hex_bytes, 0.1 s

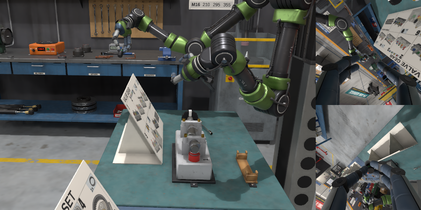R -174 200 1430, -6 77 -63, 68 50 54, 4, tips 0 -8 144, 12 13 147, -12 14 147. L 78 216 1064, -31 19 93, -60 72 -35, 40, tips 0 29 145, 12 -28 147, -12 -28 146. Base. Camera 585, 0 32 95, 100 -1 0

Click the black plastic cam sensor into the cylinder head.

74673D77787D75F7DEFFF8008008008008008008008008007FB7BA9148888057F9AEF800800800800800800800800800800800800
